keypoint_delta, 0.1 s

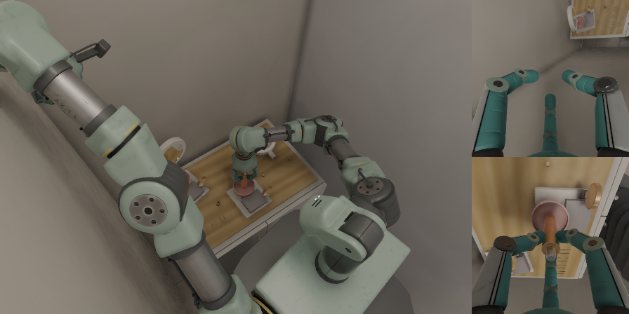R 14 1115 597, 1 100 0, 13 0 -99, 18, tips 0 -16 146, 15 9 146, -15 10 146. L -322 492 452, -13 89 43, 84 34 -43, 40, tips 0 28 147, 24 -14 146, -24 -14 147. Base. Camera 1265, -1 86 52, 100 2 0

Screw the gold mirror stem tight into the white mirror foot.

R500500501524501490478501509t500526484i469482476m529481477 L500500500504502498496499502i500500500m500500500 B500500500
